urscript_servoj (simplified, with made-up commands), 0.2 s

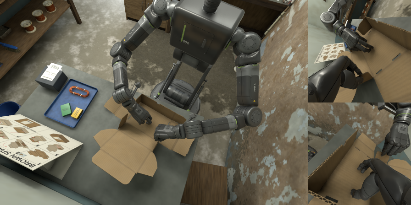R joints 53 25 -51 84 78 -75 -47, 486 -52 17, 1 1 -100, 3 100 1, 61, tips 16 8 124, 25 85 125, 6 82 125, -10 40 65, -21 39 59. L joints 57 35 -53 93 73 -61 -52, 548 95 74, 39 0 -92, -4 100 -2, 0, tips 12 -40 124, 17 -51 125, 6 -43 68, -9 -40 61, -21 -39 55. Torso joints 273. Base. Camera 724 132 900, -37 -19 -91, -53 85 4
right: servoj([0.9167, 0.4383, -0.8937, 1.4676, 1.3585, -1.3075, -0.8170])
right: rq_move(94)
right: set_thumb([0.016, 0.008, 0.124])
right: set_index([0.025, 0.085, 0.125])
right: set_middle([0.006, 0.082, 0.125])
right: set_ring([-0.010, 0.040, 0.065])
right: set_little([-0.021, 0.039, 0.059])
left: servoj([0.9910, 0.6042, -0.9301, 1.6165, 1.2713, -1.0695, -0.9095])
left: rq_move(255)
left: set_thumb([0.012, -0.040, 0.124])
left: set_index([0.017, -0.051, 0.125])
left: set_middle([0.006, -0.043, 0.068])
left: set_ring([-0.009, -0.040, 0.061])
left: set_little([-0.021, -0.039, 0.055])
set_torso([0.273])
set_base([0.000, 0.000, 0.0000])

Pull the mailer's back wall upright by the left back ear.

right: servoj([0.8941, 0.4390, -0.9004, 1.4500, 1.3503, -1.2882, -0.8406])
right: rq_move(100)
right: set_thumb([0.015, 0.010, 0.124])
right: set_index([0.024, 0.084, 0.125])
right: set_middle([0.006, 0.083, 0.125])
left: servoj([0.9418, 0.6498, -0.9348, 1.7307, 1.2066, -1.0286, -0.8702])
left: set_thumb([0.020, -0.069, 0.110])
left: set_index([0.022, -0.024, 0.110])
left: set_middle([0.006, -0.043, 0.066])
left: set_ring([-0.009, -0.040, 0.058])
left: set_little([-0.021, -0.039, 0.054])
set_base([0.000, 0.000, 0.0001])
